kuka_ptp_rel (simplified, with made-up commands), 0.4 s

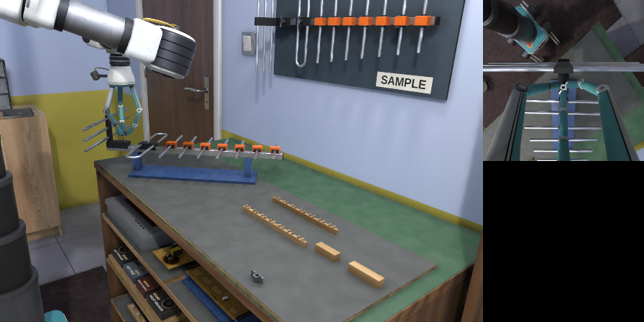R joints 69 21 -87 124 71 -96 85, 393 57 143, -2 1 -100, 96 27 -1, 9, tips 0 -12 199, 10 6 199, -8 5 199. Torso joints 485. Base. Camera -57 -1120 453, 58 75 -32, 79 -61 2

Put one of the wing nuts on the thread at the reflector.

PTP_REL {A1 -0.76, A2 -0.07, A3 -0.75, A4 -0.59, A5 -1.19, A6 0.61, A7 -0.37}
GRIP(0.0)
SET_thumb({thumb_x 1.0, thumb_y 0.0, thumb_z 0.1})
SET_index({index_x -0.7, index_y -1.1, index_z -1.1})
SET_middle({middle_x -1.8, middle_y 0.8, middle_z -0.1})
